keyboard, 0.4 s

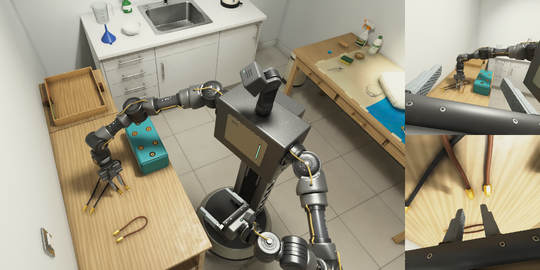R -389 1358 728, 29 89 -35, 76 1 65, 30. L 80 876 416, -69 7 72, 72 19 67, 110. Base. Camera 1428, 3 78 62, 100 -4 0

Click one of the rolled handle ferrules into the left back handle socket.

R> f9 s1
